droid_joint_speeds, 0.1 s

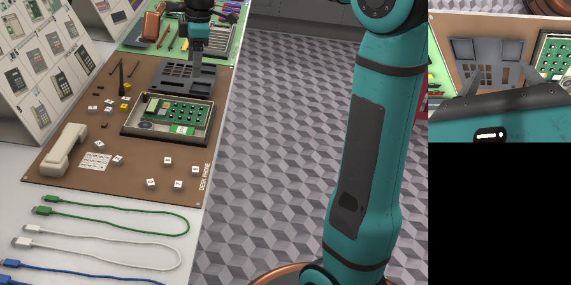R joints 30 2 108 1 71 -65, 580 -292 67, 0 1 -100, -57 82 1, 83. Camera 49 745 635, 33 -75 -57, -89 -45 8

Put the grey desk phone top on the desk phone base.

[0.10, 0.07, 0.00, -0.03, -0.05, 0.50, 0.25]
